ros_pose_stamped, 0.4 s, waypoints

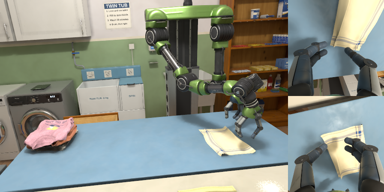R 635 121 942, 9 -20 -98, -15 -97 18, 43, tips 0 -31 145, 12 29 146, -12 30 146. L 419 155 942, 2 -27 -96, 16 -95 27, 43, tips 0 31 145, 12 -30 146, -12 -30 146. Base. Camera 1482 -430 1458, -95 7 -31, 9 99 -6
right_pose: {position: {x: 0.6350, y: 0.1205, z: 0.9422}, orientation: {x: 0.991, y: -0.069, z: 0.054, w: 0.097}}
right_gripper: {position: 0.0432}
right_thumb: {thumb_x: 0.0000, thumb_y: -0.0309, thumb_z: 0.1451}
right_index: {index_x: 0.0115, index_y: 0.0293, index_z: 0.1463}
right_middle: {middle_x: -0.0115, middle_y: 0.0295, middle_z: 0.1464}
left_pose: {position: {x: 0.4186, y: 0.1549, z: 0.9419}, orientation: {x: 0.988, y: 0.080, z: -0.003, w: 0.135}}
left_gripper: {position: 0.0433}
left_thumb: {thumb_x: 0.0000, thumb_y: 0.0306, thumb_z: 0.1452}
left_index: {index_x: 0.0115, index_y: -0.0298, index_z: 0.1463}
left_middle: {middle_x: -0.0115, middle_y: -0.0298, middle_z: 0.1465}
base: {forward: 0.0000, left: 0.0000, turn_left: 0.000}

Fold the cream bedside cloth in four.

right_pose: {position: {x: 0.6074, y: 0.0148, z: 0.9523}, orientation: {x: 0.966, y: -0.255, z: 0.031, w: 0.020}}
right_gripper: {position: 0.0438}
right_thumb: {thumb_x: 0.0000, thumb_y: -0.0319, thumb_z: 0.1451}
right_index: {index_x: 0.0115, index_y: 0.0299, index_z: 0.1462}
right_middle: {middle_x: -0.0115, middle_y: 0.0298, middle_z: 0.1464}
left_pose: {position: {x: 0.4404, y: 0.1531, z: 0.9523}, orientation: {x: 0.955, y: 0.289, z: -0.015, w: 0.066}}
left_thumb: {thumb_x: 0.0000, thumb_y: 0.0313, thumb_z: 0.1450}
left_index: {index_x: 0.0115, index_y: -0.0302, index_z: 0.1464}
left_middle: {middle_x: -0.0115, middle_y: -0.0304, middle_z: 0.1467}
